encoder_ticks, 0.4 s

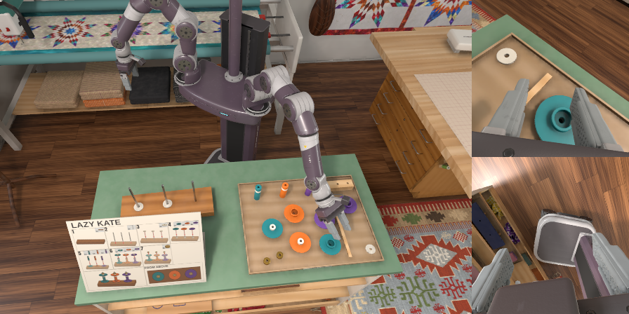R joints 58 -8 33 117 0 38 10, 204 -417 1031, 0 0 -100, -93 -38 0, 94. L joints 55 42 33 69 -147 19 -23, 389 725 947, 30 74 -61, 93 -38 0, 49. Torso joints 735. Base. Camera 993 588 2021, -53 -28 -80, -50 87 2
2706,1956,2420,3380,2047,2483,2163,94,2672,2525,2428,2833,374,2266,1782,49,735,0,0,2048

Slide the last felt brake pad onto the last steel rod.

2706,1955,2420,3380,2045,2483,2164,94,2745,2744,2243,2708,571,2217,1590,46,735,0,0,2048
